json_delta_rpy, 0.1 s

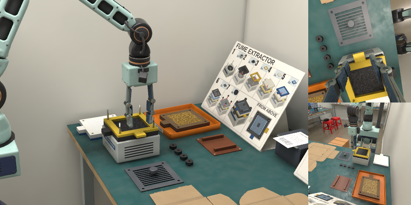R 484 -28 155, 0 1 -100, -100 -1 0, 52. Base. Camera -48 -1366 806, 37 85 -38, 92 -39 1

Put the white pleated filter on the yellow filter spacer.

{"arm": {"position": {"x": -7.0, "y": 14.3, "z": 15.4}, "rotation": {"roll": 0.0, "pitch": -0.2, "yaw": -1.5}}}
